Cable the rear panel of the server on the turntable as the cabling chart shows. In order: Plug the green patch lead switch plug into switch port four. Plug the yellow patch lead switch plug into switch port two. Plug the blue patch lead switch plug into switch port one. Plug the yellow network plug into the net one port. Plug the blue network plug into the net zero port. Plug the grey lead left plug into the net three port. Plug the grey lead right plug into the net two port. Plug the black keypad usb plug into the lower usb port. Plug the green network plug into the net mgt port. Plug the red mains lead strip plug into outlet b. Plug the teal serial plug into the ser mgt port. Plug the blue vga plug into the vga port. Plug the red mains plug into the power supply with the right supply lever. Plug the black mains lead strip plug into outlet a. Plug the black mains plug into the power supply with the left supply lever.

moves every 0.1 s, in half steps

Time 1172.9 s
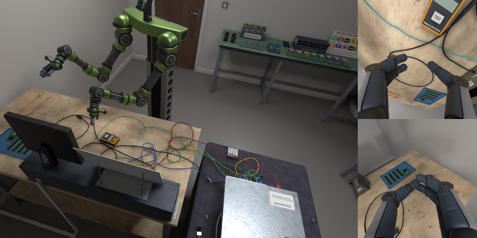C545 R278724566430550450442500581000t500496645i512505646m488504646e358761635 L371773509479597511495511401041t500530645i512471646m488472646e448759561

L369520611498538518500
L371526611498538516500
L373534610498538516500
L375542610496540515500
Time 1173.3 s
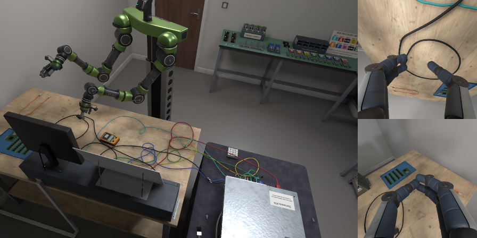C545 R278724566430550450442500581000t500496645i512505646m488504646e358761635 L350777526474595515474508404041t500530645i512471646m488472646e442757568

L378556608494542513500
L384564601489544509500
L404562584489538507500
L429552563491530505500
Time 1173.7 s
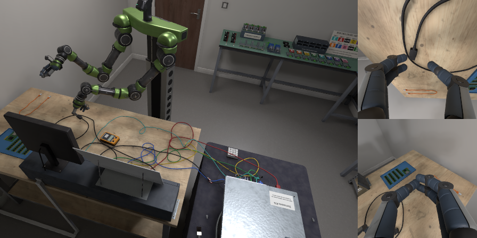C545 R278724566430550450442500581000t500496645i512505646m488504646e358761635 L332786542473595517453502412041t500530645i512471646m488472646e436755574

L458534537
hold
hold
hold
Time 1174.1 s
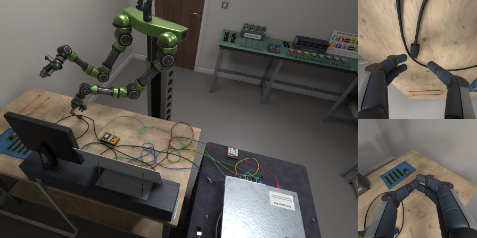C545 R278724566430550450442500581000t500496645i512505646m488504646e358761635 L328790545473595516448500414041t500530645i512471646m488472646e434753575

hold
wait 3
L504498498
hold
L504498498
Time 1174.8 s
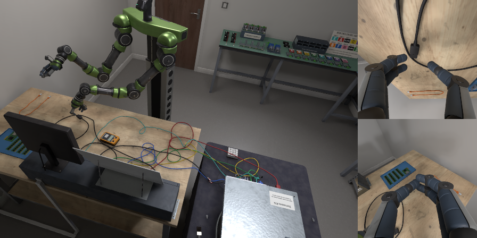C545 R278724566430550449442500581000t500496645i512505646m488504646e358761635 L328790545473595516448500414041t500530645i512471646m488472646e434753575

hold
Rt500501499 L504498500
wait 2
Rt500502499
L502510504500502500500t500496501i500504501m500504501
L503530508500506500500
